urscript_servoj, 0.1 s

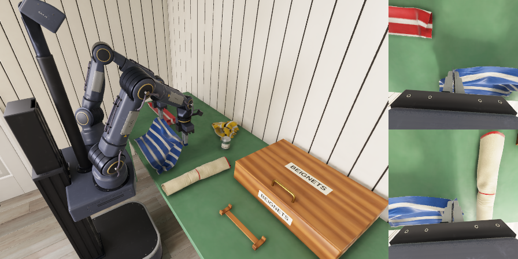R joints -16 28 -3 103 -22 56 26, 448 -149 143, 0 1 -100, 0 -100 -1, 3. L joints -41 32 -38 103 -1 53 8, 446 153 143, 0 0 -100, 0 -100 0, 3. Torso joints 493. Base. Camera 22 -934 794, 44 71 -55, 85 -53 -1
servoj([-0.2762, 0.4813, -0.0577, 1.7900, -0.3765, 0.9779, 0.4493]) # right
rq_move(249) # right
servoj([-0.7229, 0.5635, -0.6635, 1.7951, -0.0189, 0.9291, 0.1455]) # left
rq_move(249) # left
set_torso([0.493])
set_base([0.000, 0.000, 0.0000])

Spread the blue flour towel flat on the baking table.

servoj([-0.3040, 0.3982, -0.0481, 1.8205, -0.3659, 1.0421, 0.4599]) # right
rq_move(247) # right
servoj([-0.7942, 0.4768, -0.6918, 1.8238, -0.0637, 0.9945, 0.1902]) # left
rq_move(247) # left
